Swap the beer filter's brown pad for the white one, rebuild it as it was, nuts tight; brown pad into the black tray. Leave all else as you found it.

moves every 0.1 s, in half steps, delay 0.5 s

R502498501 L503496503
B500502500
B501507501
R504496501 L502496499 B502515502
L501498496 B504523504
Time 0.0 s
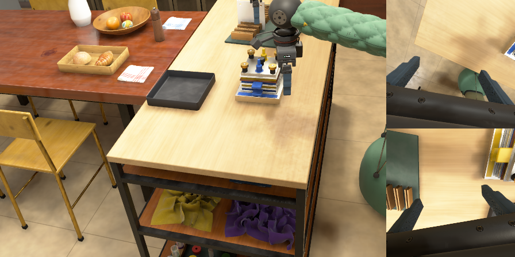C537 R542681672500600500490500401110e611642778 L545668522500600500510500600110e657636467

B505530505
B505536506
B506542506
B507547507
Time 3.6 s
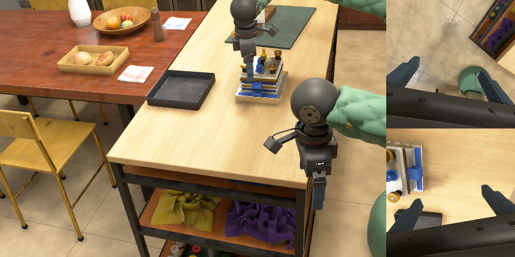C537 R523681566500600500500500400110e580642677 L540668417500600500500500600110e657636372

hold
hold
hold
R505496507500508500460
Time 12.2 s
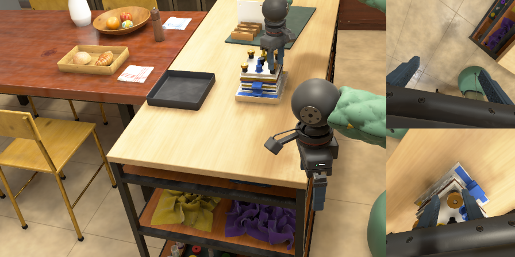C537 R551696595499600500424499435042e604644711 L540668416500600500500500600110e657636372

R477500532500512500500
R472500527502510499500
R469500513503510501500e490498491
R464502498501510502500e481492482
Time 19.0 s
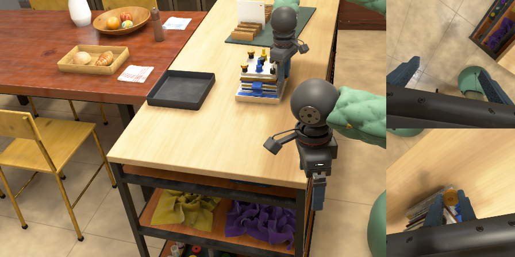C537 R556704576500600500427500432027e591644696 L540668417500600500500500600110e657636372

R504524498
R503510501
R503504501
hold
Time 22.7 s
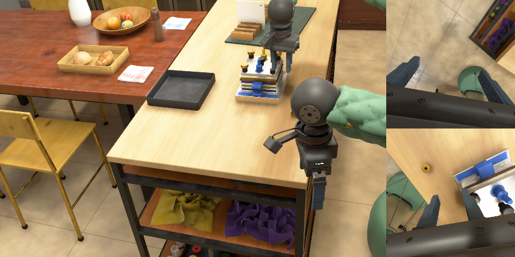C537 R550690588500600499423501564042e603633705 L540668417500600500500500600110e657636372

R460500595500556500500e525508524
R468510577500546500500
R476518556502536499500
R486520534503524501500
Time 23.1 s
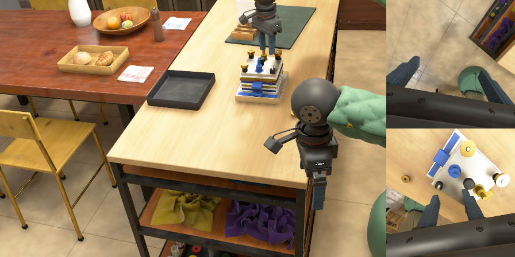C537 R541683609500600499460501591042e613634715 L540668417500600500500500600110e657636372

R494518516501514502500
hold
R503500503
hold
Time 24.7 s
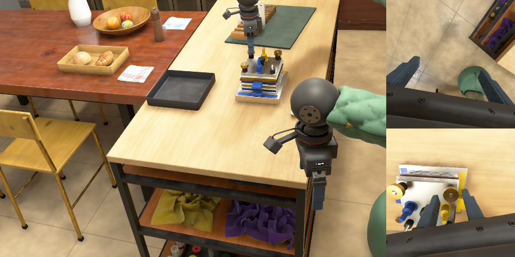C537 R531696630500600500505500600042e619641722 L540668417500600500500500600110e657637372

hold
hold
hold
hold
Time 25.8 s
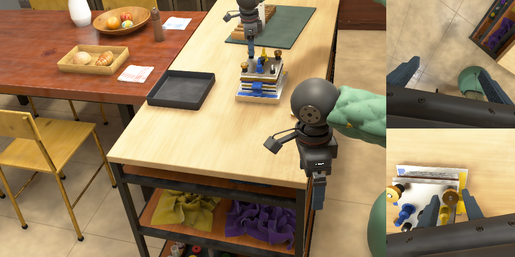C537 R531697630500600500505500600030e619640722 L540668417500600500500500600110e657637372

R503498501500450500500
R503498501500410500500e488516497
R501498502500388500500
R501498502500384500500e488516497
R503498501500384500500
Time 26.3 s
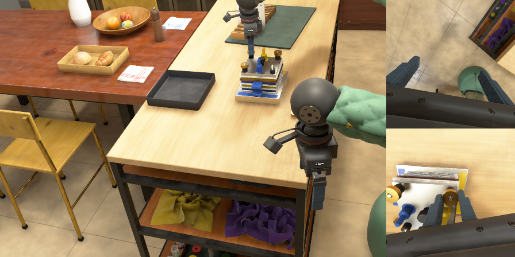C537 R531697630500600500503500600028e619641722 L540668417500600500500500600110e657637372

R503498501498384501500e490514496
R503498501498386501500
R503498501500396500500
R503498501500436500500
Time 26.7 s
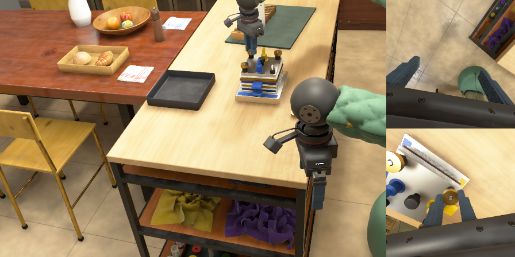C537 R531697630500600500436500577027e618644722 L540668417500600500500500600110e657637372

hold
hold
R503498501500500500513
hold
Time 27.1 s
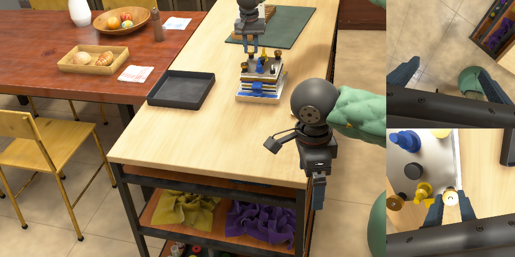C537 R531697630500600500400500505027e618647723 L540668417500600500500500600110e657637372

hold
hold
hold
hold
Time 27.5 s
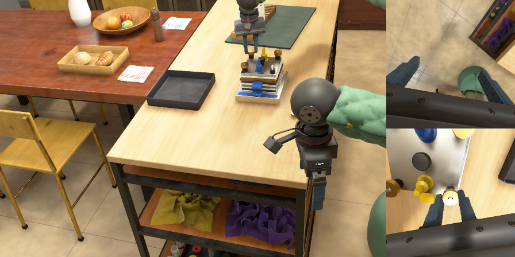C537 R531697630500600500400500495027e618647723 L540668417500600500500500600110e657637372

hold
R498496501500504500500
R492494501500506500500e486494488
R489494511498508501500e492494492
R492494527498510501500
R489496535500510500500
R474498531500510500500
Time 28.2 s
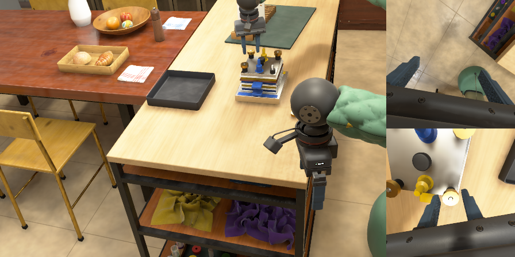C537 R531697630500600500400500496040e617647723 L540668417500600500500500600110e657637372

R465498515501510502500
R460498498501510502500
R471498482501510502500
R483498470499510503500
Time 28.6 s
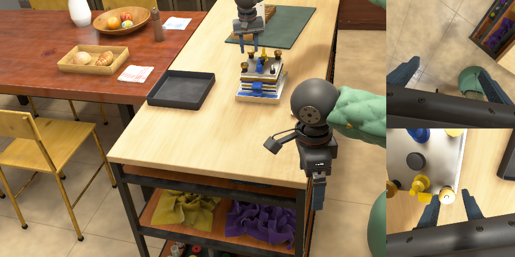C537 R530696633500600500400500502041e619647723 L540668417500600500500500600110e657637372

R494498461498510501500
R505500461498512501500
R516500465498512501500
R528500475498510501500e492494491
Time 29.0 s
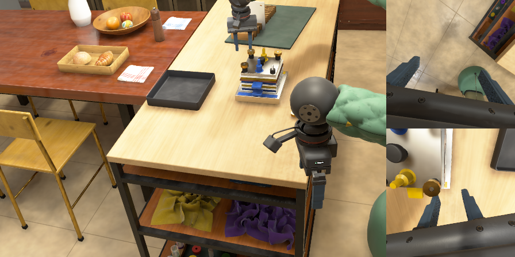C537 R523696636501600501400501508040e615646721 L540668417500600500500500600110e656637372

R538500488499510498500
R542500506499510498500
R535500522499508498500
R526500535499508498500
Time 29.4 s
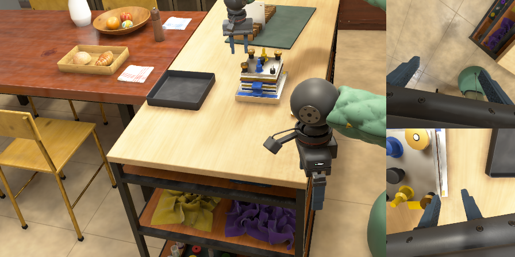C537 R520696629500600501401500515038e612645718 L540668417500600500500500600110e657637372

R516500543502510499500
R509500542502510499500
R498498536502508499500
R483498536501508502500
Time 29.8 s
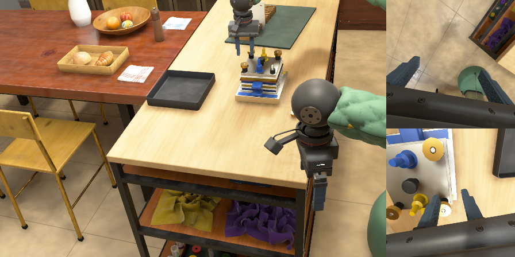C537 R526696625499600500402500522040e613644719 L540668416500600500500500600110e657637372

R470498526501510502500
R461498510501510502500
R466498493501510502500e470492476
R475498476499510503500e469490474
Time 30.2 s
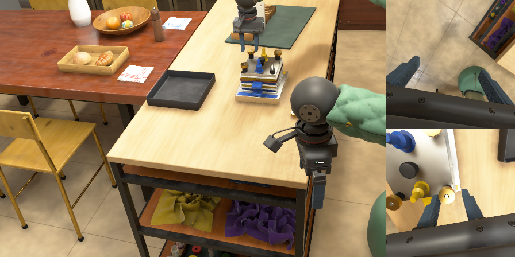C537 R531696633501600499404501529042e620646724 L540668417500600500500500600110e657637372

R484498463499512503500
R493498459499510503500
R504500464500510500500
R522500469500510500500
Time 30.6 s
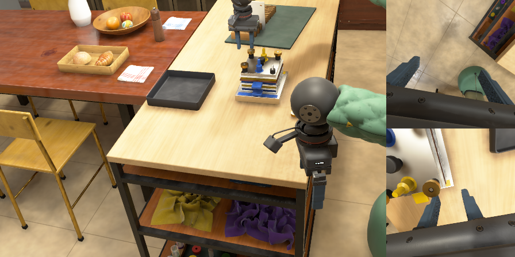C537 R525696638501600500406501535040e617646722 L540668417500600500500500600110e656637372

R534500477497510499500
R542500491497510499500
R541500511499510498500
R536500528502508499500
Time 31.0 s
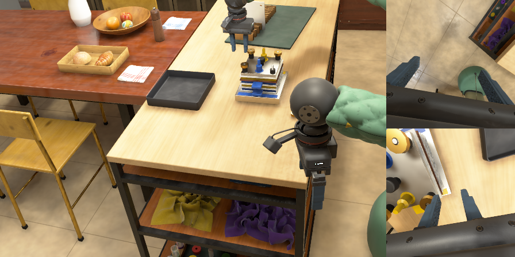C537 R520696632500600501409499542038e613644718 L540668417500600500500500600110e657637372

R526500537502508499500
R518500538500508500500e520502516
R509500535500510500500
R494498537502510499500
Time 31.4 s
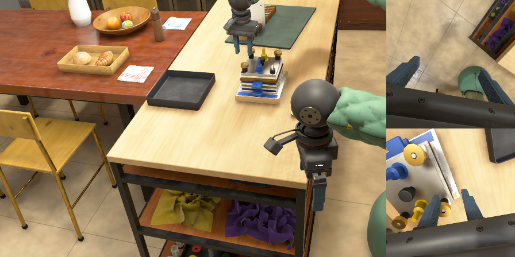C537 R526696627500600499413500549040e615644720 L540668416500600500500500600110e657637372

R477498534502510499500
R466498521501510502500
R466498502501510502500
R470498485499510503500
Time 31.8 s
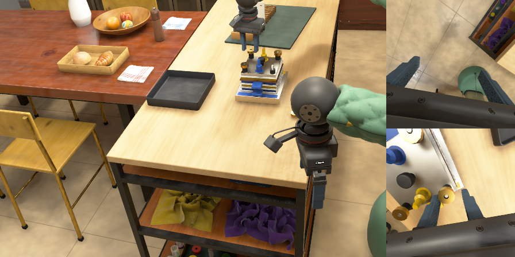C537 R532696634500600499416500554042e621645725 L540668417500600500500500600110e657636372

R477500471499510503500
R483500466501510502500
R496500465500510500500
R511500465498510501500
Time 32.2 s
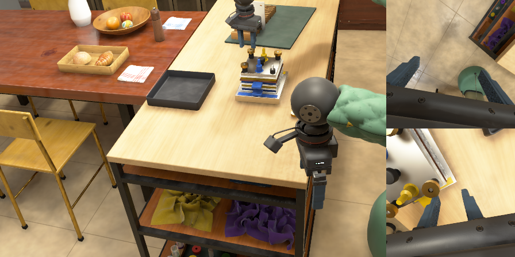C537 R527696640501600500420501559040e620645724 L540668417500600500500500600110e656636372

R527500471498510501500
R540500481500510500500e499496498
R543500499499510498500e509498507
R539500516499508498500
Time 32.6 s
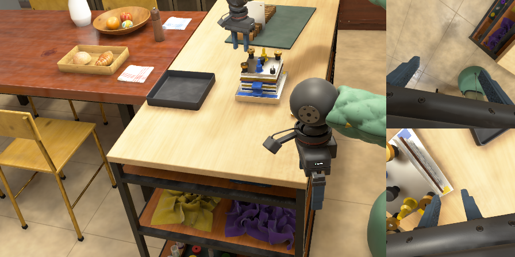C537 R521696635500600501424500565038e615644720 L540668417500600500500500600110e657637372

R529500518499508498500
R519500505502508499500
R511498495502506499500
R506496493500504500500
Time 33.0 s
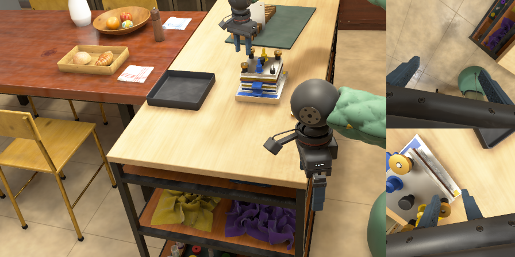C537 R526696628499600500429499571040e616643720 L540668416500600500500500600110e657637372

hold
hold
R503498503500500500460
hold
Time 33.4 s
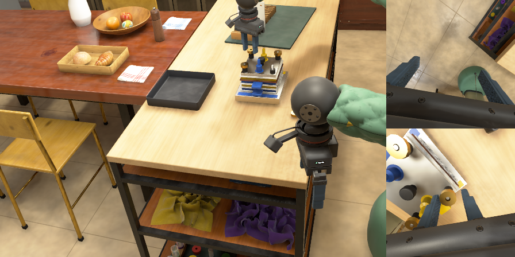C537 R531697631500600500434500575040e618643722 L540668417500600500500500600110e657637372

hold
R503498501
R503498501500498500500
R503498501500470500500
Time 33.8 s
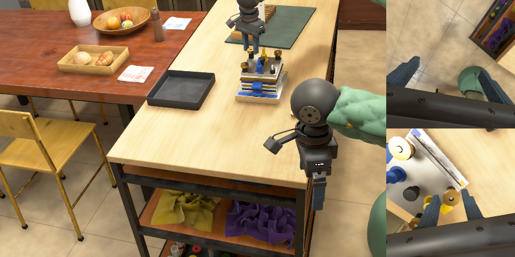C537 R532696630500600500435500576040e619643722 L540668417500600500500500600110e657637372

R503496501500426500500e490510496
R503496501498398501500
R503496501498386501500e490514496
R503496501499386498500
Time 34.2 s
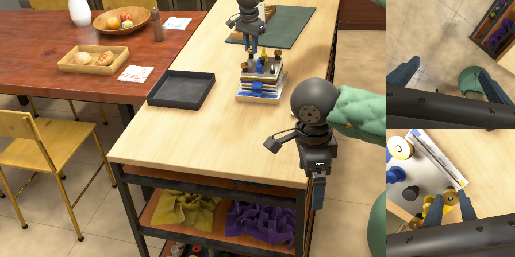C537 R531696630500600500435500576029e618643722 L540668417500600500500500600110e657637372

R503494501500386500500
R503496501500416500500e489508494
R504496500500460500500
hold
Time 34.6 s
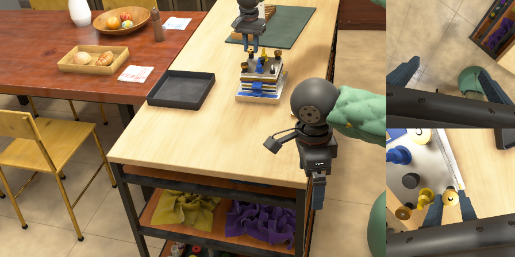C537 R531696630500600500405500530029e618646723 L540668417500600500500500600110e657637372

hold
R503492501
R503484501
R503472501499506498500
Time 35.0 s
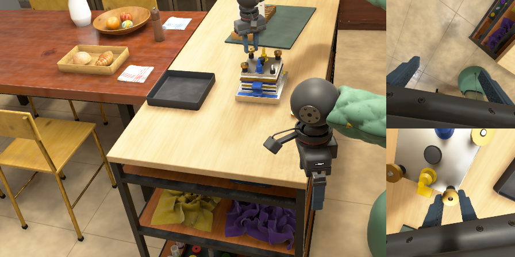C537 R531696630500600500406500466029e618647723 L540668417500600500500500600110e657637372

R498466505500514500500
R480480519500532500500
R458502533500550500500
R448528542498562501500
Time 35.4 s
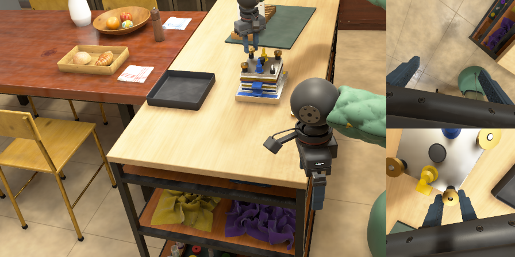C537 R531695630500600500408500461029e618647723 L540668417500600500500500600110e657637372

R446546542500568500500e483512490
R448556542501572502500e480514489
R453558537501570502500e477518488
R455564537501570502500e477522488
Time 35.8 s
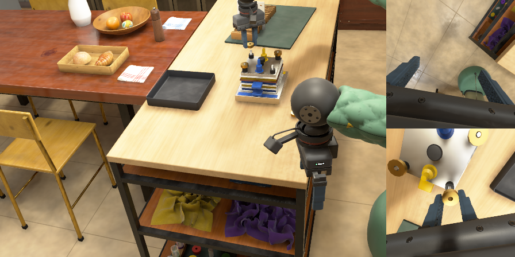C537 R530690631500600500404500472029e618645722 L540668417500600500500500600110e657637372

R456568534501570502500e474524485
R459568531501570502500e474526485
R465572530500570500500e474526485
R473570524500566500500e477524486
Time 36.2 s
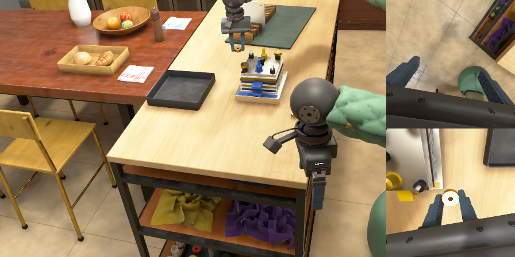C537 R517701641500600500404500527029e615648721 L540668417500600500500500600110e657636372

R483562516501556502500
R491544508501534502500
R499524503
R503508501
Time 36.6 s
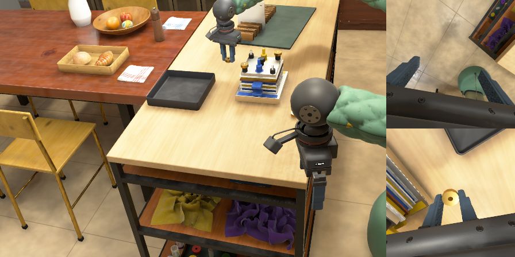C537 R507716647500600500430500571029e611653719 L540668417500600500500500600110e657637372

R503504501
hold
hold
R503500501498500501513
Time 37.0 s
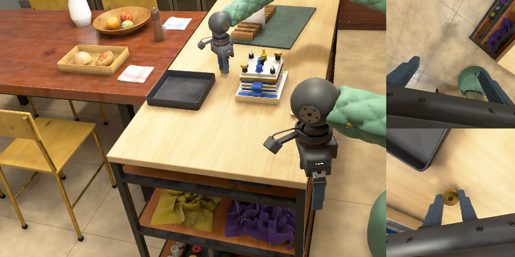C537 R504728650500600500456500590029e610656719 L540668417500600500500500600110e657637372

hold
hold
hold
hold
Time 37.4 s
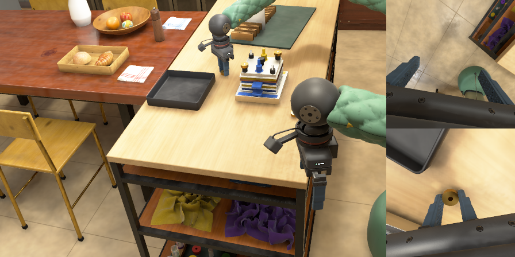C537 R504729650500600500456500590029e609657719 L540668417500600500500500600110e657637372

R501492502
R501486502500502500500
R502474499500504500500
R505460496500508500500
R512442482500518500500
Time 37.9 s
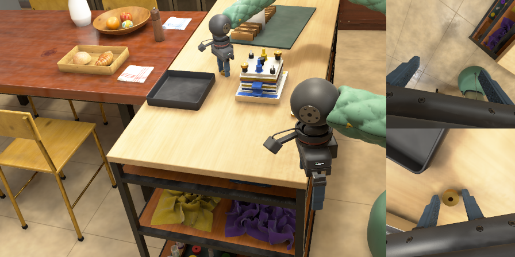C537 R504729650500600500456500590042e610657719 L540668417500600500500500600110e657637372

R517430464500530500500
R525422446500538500500e484462477
R532420432500544500500e482458473
R534422422500546500500e480458469
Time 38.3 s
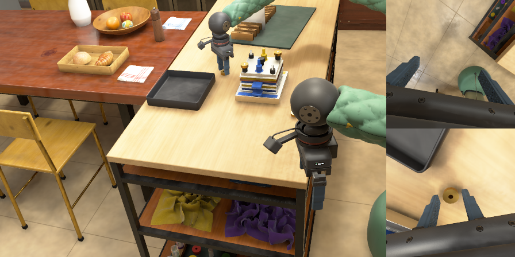C537 R504725650500600500459500591042e610655719 L540668417500600500500500600110e657637372

R536428422500544500500e476460464
R536430417499544498500
R539434418499544498500
R536444422500542500500
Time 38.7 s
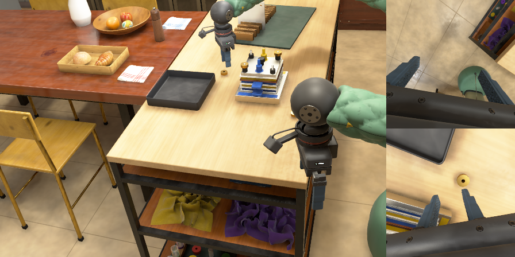C537 R509709639500600500484500599042e609647716 L540668417500600500500500600110e657636372

R533452429500536500500
R528466443500530500500e479472466
R522478456498522501500e483478470
R517490469498516501500
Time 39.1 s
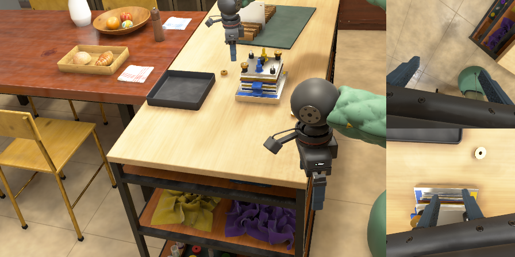C537 R516695621500600500517500599042e606638710 L540668417500600500500500600110e657637372

R508498483499510498500
R505500496
hold
R503498501
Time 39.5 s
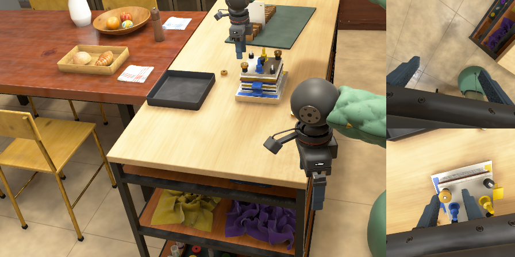C537 R521688609500600501537500593042e604633706 L540668417500600500500500600110e657637372

hold
hold
hold
R502506504
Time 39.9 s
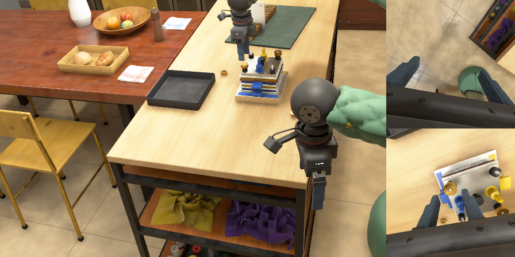C537 R523688606501600500542500591042e603631703 L540668417500600500500500600110e657637372

R501518502
R503532501
R503540501
R503534503
R502520504
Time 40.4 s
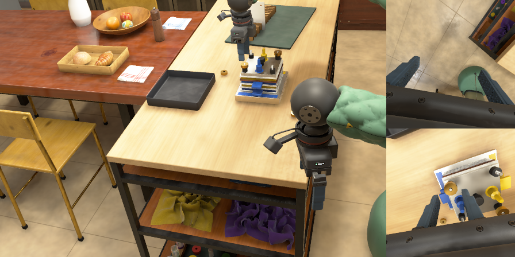C537 R523688605500600500542500591042e603631703 L540668417500600500500500600110e657637372

R503508501
R503502501
hold
hold
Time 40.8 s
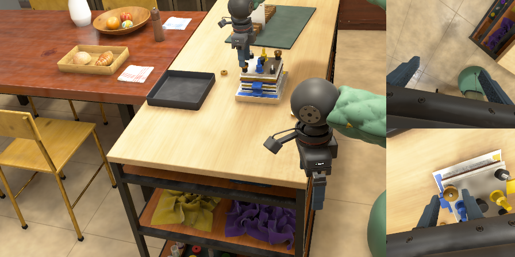C537 R523696605501600500542500591042e602634704 L540668417500600500500500600110e657637372

R502498504498500501460
R502498504498500501460
R503496501500500500462
R503496501
R503496501501476502500
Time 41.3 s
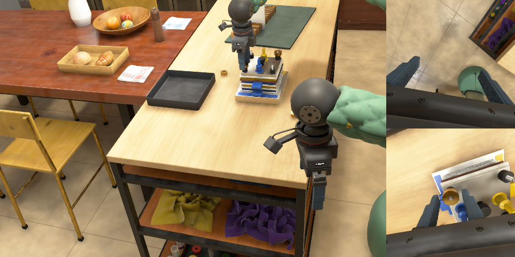C537 R523697605500600500542500591042e602635704 L540668417500600500500500600110e657637372

R503496501501432502500e489512494
R503496501500398500500
R503496501500386500500
R503496501500386500500e485526496
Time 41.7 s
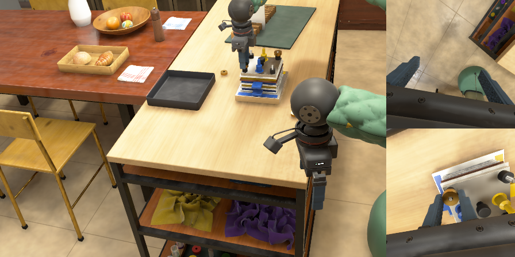C537 R523697605500600500542500591029e602635704 L540668417500600500500500600110e657637372

R503496501500386500500
R503498501500386500500e487520495
R503498501500384500500
R503498501500412500500
